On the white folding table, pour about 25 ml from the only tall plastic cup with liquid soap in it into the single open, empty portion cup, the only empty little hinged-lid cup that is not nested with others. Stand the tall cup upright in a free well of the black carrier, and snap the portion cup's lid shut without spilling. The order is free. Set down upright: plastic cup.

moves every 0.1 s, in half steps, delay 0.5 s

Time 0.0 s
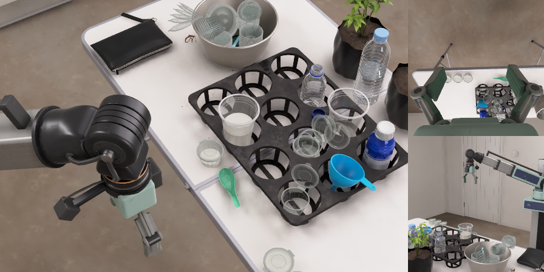C551 R469716387500600500446500584096e446669392

hold
R501502505501504498500
R505506512504508498500
R511514525508518493500
R518524541511530488500
R524532558518542485500
R529538570523550483500
R530540575528556484500
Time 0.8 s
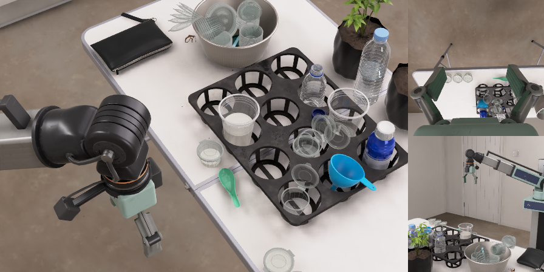C551 R469717387500600500447500585096e446669392

R532542576531558486500
R529540577534558489500
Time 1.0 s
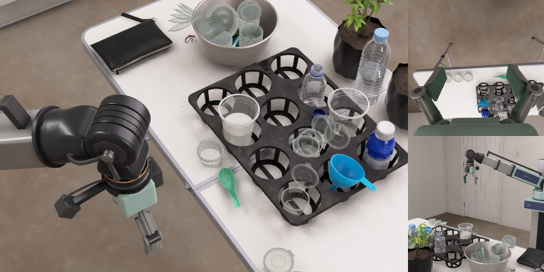C551 R470718389502600503452499588096e446670393

R530540575536558493500
R530538573539558497500
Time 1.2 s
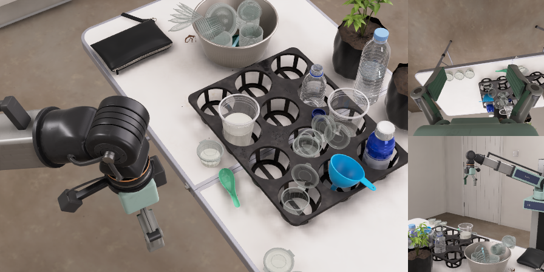C551 R472721395508599507464496593096e445674396

R530538573539556500500
R528538572540556502500
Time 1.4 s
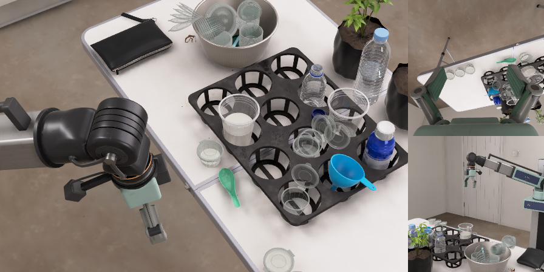C551 R475725401514598513479490597096e444678399

R529536570541554505500
R527536569542554508500
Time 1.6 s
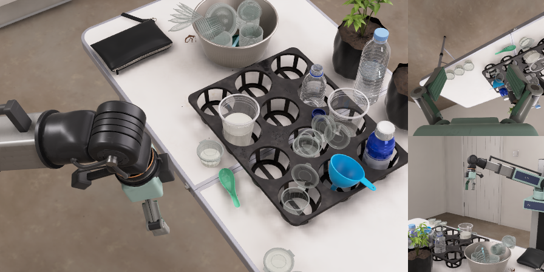C551 R478728408520596520496481598096e443682401

R528536567542552511500
R527536566543552513500
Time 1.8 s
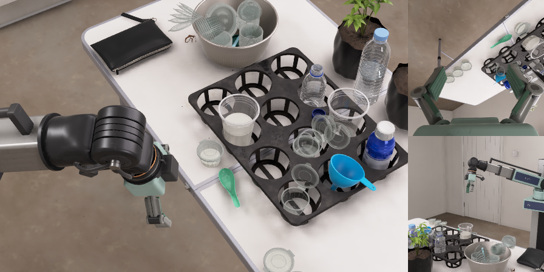C551 R481731414525593527513470594096e443686403

R527534566544550516500
R525534565543550518500
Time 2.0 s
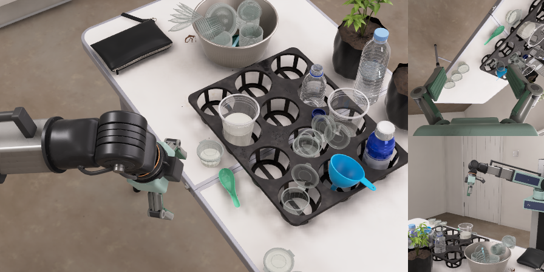C551 R483735420529590533528459587096e443691405

R525534565544548521500
R526534563544548521500
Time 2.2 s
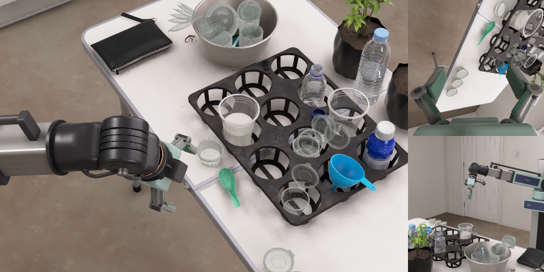C551 R486738426533586539542450576096e443695407

R525534561544546523500
R525532561544544523500
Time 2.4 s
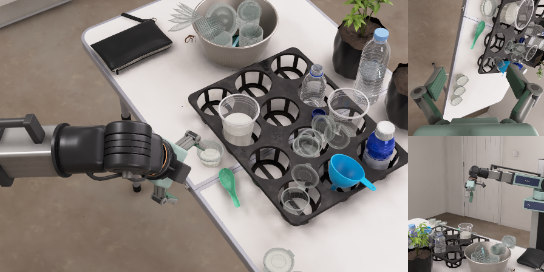C551 R488741432536582544555443561096e443699409

R525532561545544526500
R525532561544544528500
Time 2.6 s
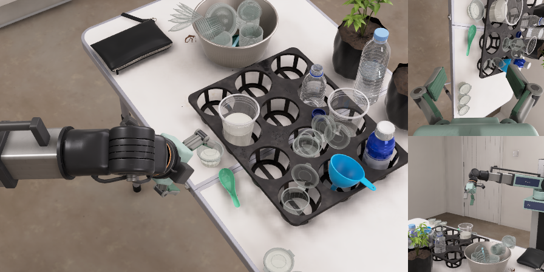C551 R490744437538578549566440545096e444704412

R523532560545542530500
R523532560545542530500
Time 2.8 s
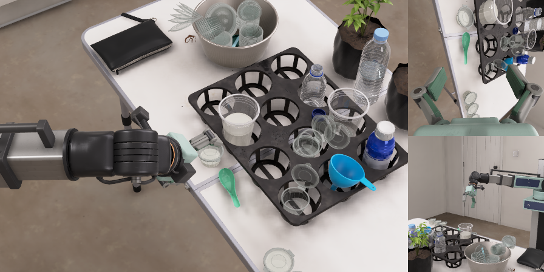C551 R493747443541574554575439526096e445708415

R524532558545540530500
R524530558545540530500
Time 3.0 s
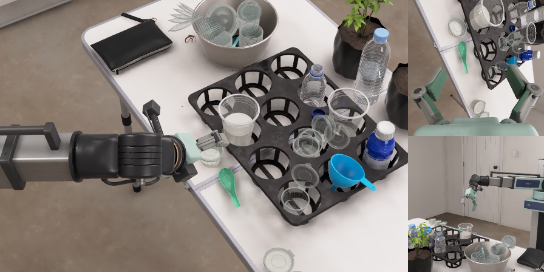C551 R495750448543569558582443508096e446713417

R523530557544538532500
R521528551540534530500
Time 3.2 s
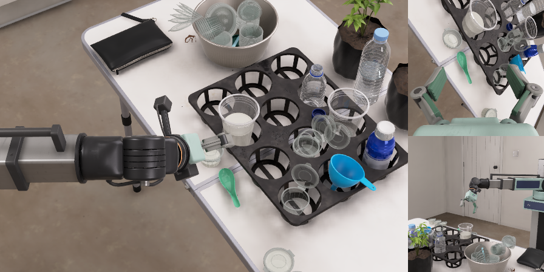C551 R497752453545565561586450490096e447717420

R518524545535528527500
R513518533526522519500
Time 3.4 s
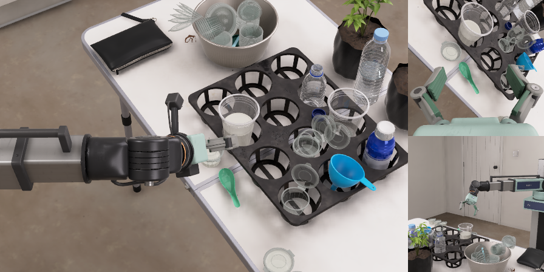C551 R499755458547561564588461473096e448721423

R509512521518514513500
R504506514511508509500
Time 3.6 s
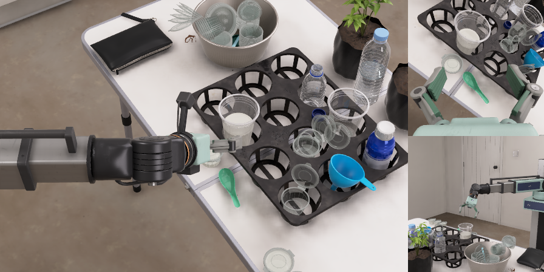C551 R501758463549557566587473458096e449726426

R503502506505504503500
hold
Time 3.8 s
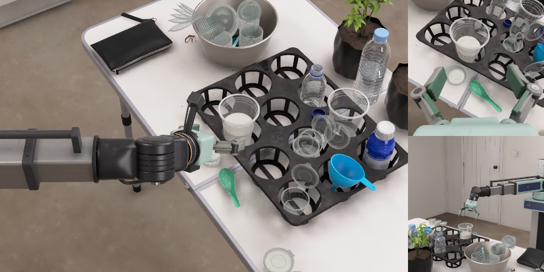C551 R503760468551553568584487447096e450729429

hold
hold
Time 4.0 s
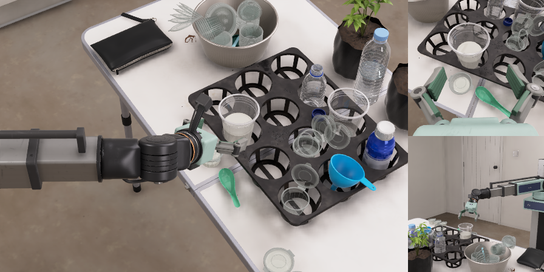C551 R504762471552551568581496441096e450731431

R505512512
R509524528
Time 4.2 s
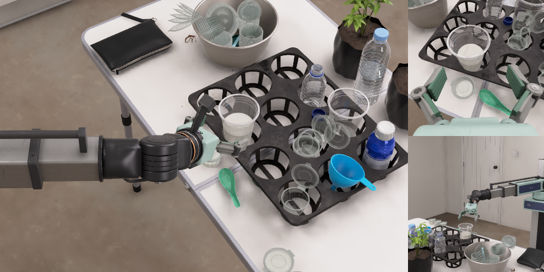C551 R505762472552550569580500439096e450732431

R518540549
R524548562
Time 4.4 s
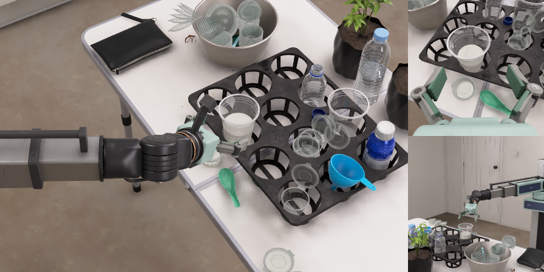C551 R505762472553550569579500439096e450732431

R529548565
R532542560
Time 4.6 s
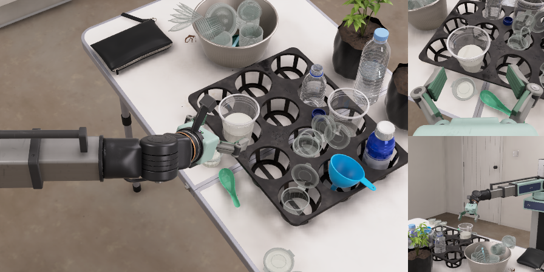C551 R505763472553550569579500439096e450732432

R530532552
R529522542
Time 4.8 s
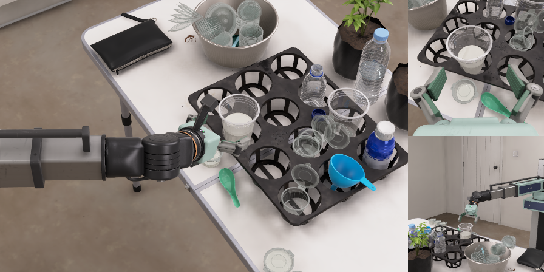C551 R506766476553550569579500439096e451735435

R520514533
R514508520
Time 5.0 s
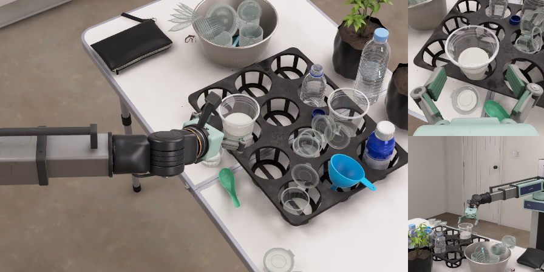C551 R509770482553550569579500439096e454738439

R508504509
hold
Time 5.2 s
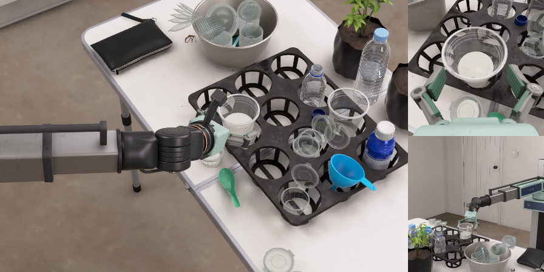C551 R512773486553550569579500439096e457741444

hold
R499500502500500500473
